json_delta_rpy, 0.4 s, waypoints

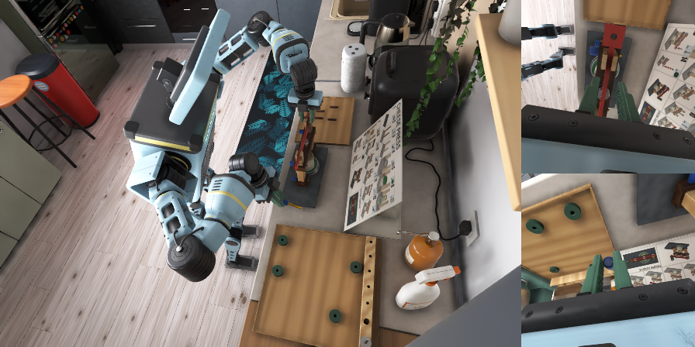R 413 -248 1081, 44 -8 -90, 18 98 0, 16. L 490 63 1147, 0 0 -100, 97 -23 0, 26. Base. Camera 570 -783 2028, -21 55 -81, 98 12 -17

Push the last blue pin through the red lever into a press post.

{"right": {"position": {"x": 7.0, "y": -14.0, "z": -3.8}, "rotation": {"roll": 0.0, "pitch": 1.5, "yaw": 0.3}, "grip": 0.00}, "left": {"position": {"x": -0.1, "y": -6.3, "z": -0.8}, "rotation": {"roll": 0.2, "pitch": 0.3, "yaw": 27.9}}, "base": {"forward": 0.0, "left": -0.1, "turn_left": 0.0}}
